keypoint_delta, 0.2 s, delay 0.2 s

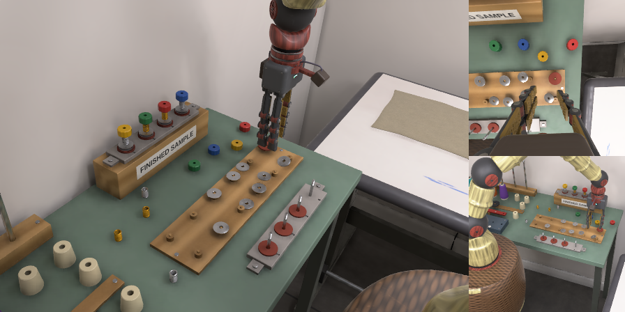R 128 545 806, 0 100 -1, 55 1 84, 46. Camera 623, 4 60 80, 100 -7 0

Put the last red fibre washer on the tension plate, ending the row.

R491512533500501503500500503
